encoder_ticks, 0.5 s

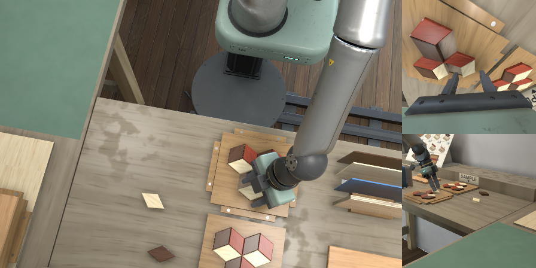R joints -42 34 -32 112 -9 32 83, 536 61 40, 19 -33 -92, 87 50 0, 50. Torso joints 508. Camera 700 -30 990, -28 -6 -96, -19 98 0
1573,2433,1688,3326,1949,2416,2989,50,508

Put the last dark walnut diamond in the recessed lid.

1738,2478,1726,3185,1974,2457,2846,50,508
